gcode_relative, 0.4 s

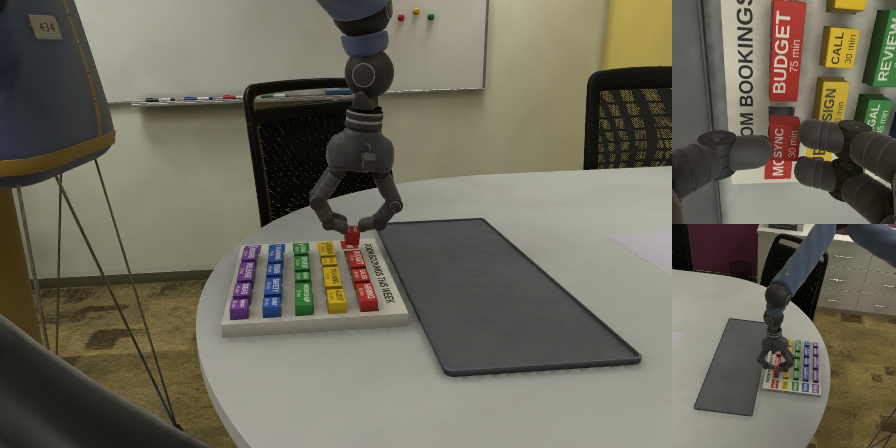R 684 -148 65, -12 7 -99, -99 -10 11, 17, tips 0 -20 158, 15 19 159, -15 19 160. Base. Camera 691 -1073 359, -4 96 -29, 100 3 -3

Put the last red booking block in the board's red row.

G91 G1 X0.2 Y2.7 Z-15.1 A0.1 B0.1 C0.6 S1.9
